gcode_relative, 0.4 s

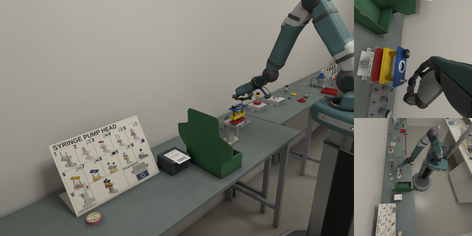R 169 -496 260, -37 -53 -77, 82 -58 0, 10, tips 17 29 107, 18 63 108, 6 45 62. Base. Camera 1110 591 763, -41 -82 -39, -89 46 -4

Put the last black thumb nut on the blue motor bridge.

G91 G1 X2.5 Y-0.6 Z-1.7 A-0.2 B0.5 C0.4 S0.0
